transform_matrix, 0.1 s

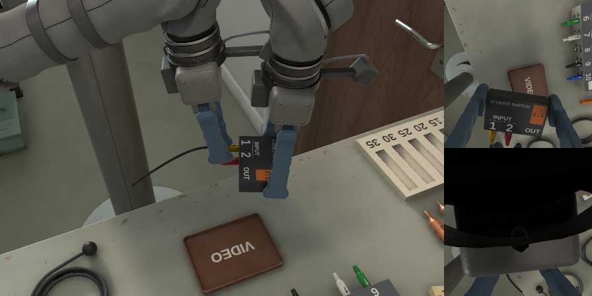R 589 41 211, 11 12 -99, 89 -46 5, 14. L 632 107 187, -3 -4 -100, 86 -51 0, 89. Camera 967 -157 666, -60 32 -73, 48 88 -1
right matrix: 0.451 0.885 0.113 0.589 0.879 -0.463 0.117 0.041 0.156 0.047 -0.987 0.211; gripper: 0.014
left matrix: 0.508 0.861 -0.028 0.632 0.860 -0.509 -0.042 0.107 -0.050 -0.002 -0.999 0.187; gripper: 0.089

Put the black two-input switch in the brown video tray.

right matrix: 0.451 0.885 0.111 0.578 0.879 -0.463 0.113 0.017 0.152 0.046 -0.987 0.246
left matrix: 0.519 0.854 -0.029 0.632 0.853 -0.520 -0.042 0.106 -0.051 -0.003 -0.999 0.187; gripper: 0.079
